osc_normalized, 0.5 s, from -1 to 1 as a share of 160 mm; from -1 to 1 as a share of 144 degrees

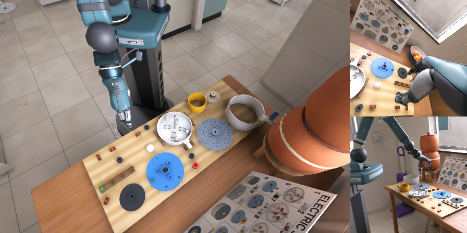R 480 208 271, 0 0 -100, 91 42 0, 45, tips 15 5 124, 16 86 125, 6 44 75. Base. Camera 732 419 748, -51 -10 -86, -23 97 2

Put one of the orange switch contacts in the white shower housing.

[0.010, -0.037, -0.374, 0.001, 0.000, -0.006, 0.50, 0.000, 0.058, 0.001, 0.000, -0.063, 0.001, 0.000, 0.000, 0.000, 0.000, 0.000, 0.000]
